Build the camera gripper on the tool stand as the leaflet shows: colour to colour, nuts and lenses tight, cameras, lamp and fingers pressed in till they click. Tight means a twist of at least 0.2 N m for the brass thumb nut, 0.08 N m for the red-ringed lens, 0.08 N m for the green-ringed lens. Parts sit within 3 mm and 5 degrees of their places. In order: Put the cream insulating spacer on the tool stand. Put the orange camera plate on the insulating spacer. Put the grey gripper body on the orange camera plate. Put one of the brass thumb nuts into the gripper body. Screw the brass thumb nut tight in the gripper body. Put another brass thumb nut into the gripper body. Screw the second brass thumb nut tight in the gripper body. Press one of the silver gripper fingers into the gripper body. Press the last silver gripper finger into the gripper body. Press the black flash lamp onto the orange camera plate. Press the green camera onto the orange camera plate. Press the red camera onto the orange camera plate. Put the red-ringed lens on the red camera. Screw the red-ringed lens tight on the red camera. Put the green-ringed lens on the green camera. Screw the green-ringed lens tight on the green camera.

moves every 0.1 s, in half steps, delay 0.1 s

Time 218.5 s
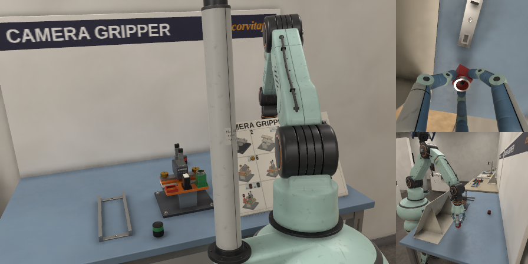C517 R565623562500600500498500600026t500481646i519510646m480511646e561503497

hold
Rt500516492m526489486
hold
R498496499
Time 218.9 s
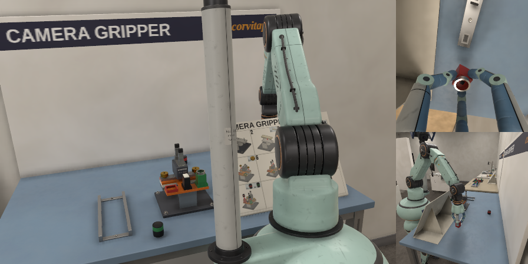C517 R565623562500600500498500600026t500481645i519510646m480511646e561503497

R493490498500502500500
R482482496500506500500
R467474494500510500500
R447466489500516500500
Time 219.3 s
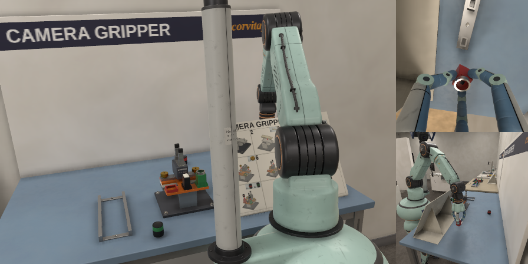C517 R561619561500600500502500600026t500481645i519510646m480511646e560500495

R429458484500522500500i474488485
R420452478500526500500
R412448472500528500500
R409444469500528500500
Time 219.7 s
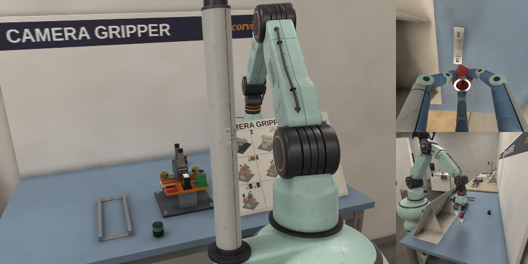C517 R545610556500600500520500598026t500481645i519510646m480511646e552494488

R410442466500530500500
R413444461501530502500
R414444457501530502500
R419444454500530500500
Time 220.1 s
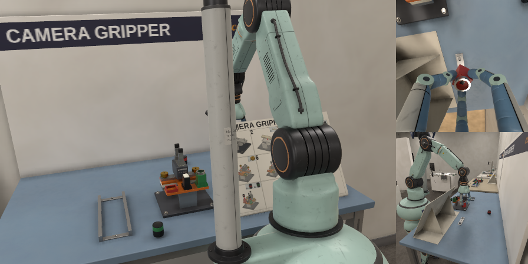C517 R525597548500600501542499591026t500481645i519510646m480511646e546487477

R420444451498532501500
R422442449499532502500
R425442444501530502500
R428444439501530502500i473489485m526489486
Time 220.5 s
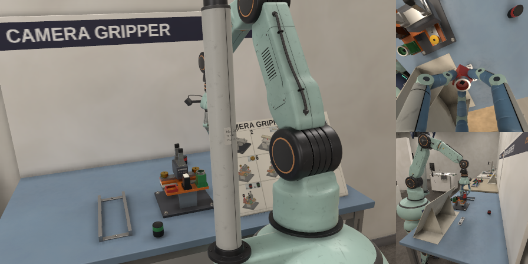C517 R508584536501600501562499579026t500481645i519510646m480511646e543482466

R431444436498532501500
R432458431498532501500
R432482423501532502500
R431502415501534502500
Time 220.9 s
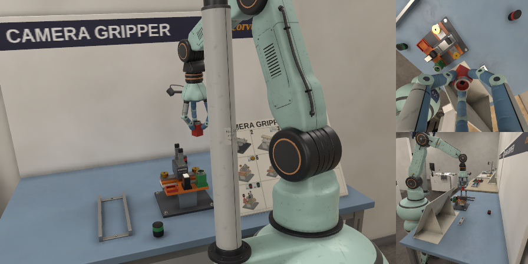C517 R493576520501600501579499561026t500481645i519511646m480511646e542478457

R435512412499534502500
R441524412498534501500
R448538417498530501500
R459556424499526502500
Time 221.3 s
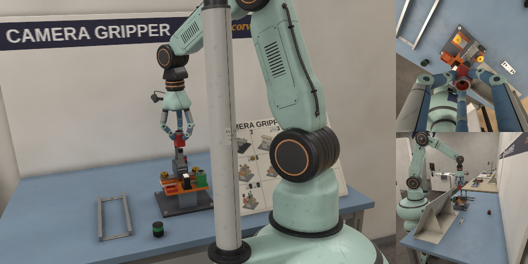C517 R480581501501600501592499540026t500481645i519511646m480511646e539477452

R469574440501520502500
R481582462500514500500
R491576484
R497566497499502502500
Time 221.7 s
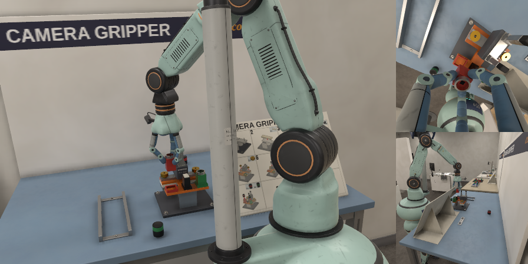C517 R475598492501600501595498530026t500481645i519511646m480511646e531480455

R500554500
R502540499
R502524499
R500512500
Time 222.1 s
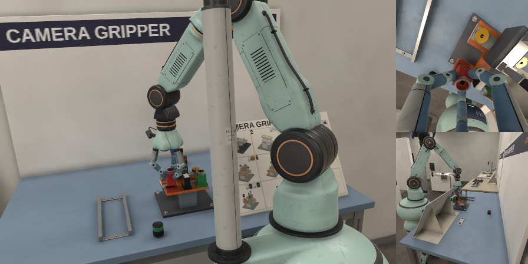C517 R476607492500600501596499529026t500481645i519511646m480511646e527483458

hold
hold
hold
R499504498499498498500m527490486
R499508498499498496500
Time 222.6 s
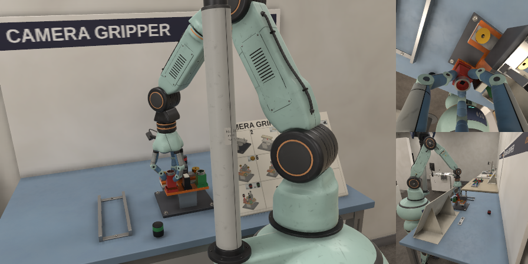C517 R476608491501600501595499530026t500481645i519511646m480511646e527483458

R499510498
R499510498
R502508499
hold
